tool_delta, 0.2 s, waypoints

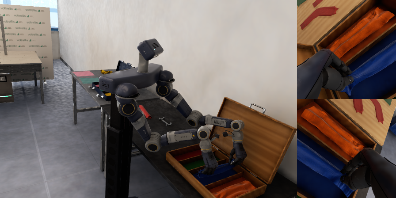R 410 844 1145, -10 96 27, 54 28 -79, 0, tips 14 37 125, 22 50 126, 4 51 125, -12 47 122, -28 49 110. L 584 844 1240, -19 96 22, -38 -28 88, 0, tips 16 -36 125, 20 -51 126, 4 -50 125, -13 -47 121, -28 -50 110. Base. Camera 1799, 3 35 94, 100 -8 0

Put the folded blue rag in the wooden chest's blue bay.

R499507523508501500500t504526489i498487495m501494497r500500500l500500500 L497493523492501499500t502474489i499516494m501505497r500499501l500500500 B500500500
